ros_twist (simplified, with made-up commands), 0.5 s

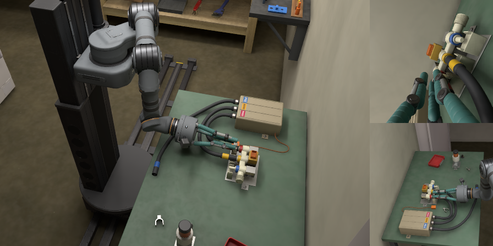R 580 -197 72, 99 0 -10, -5 -88 -47, 14. Camera 600 -1026 1035, -16 66 -73, 97 25 2

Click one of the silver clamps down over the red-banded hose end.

twist: {linear: {x: 0.000, y: 0.000, z: -0.005}, angular: {x: 0.00, y: 0.00, z: 0.00}}
gripper: {position: 0.024}
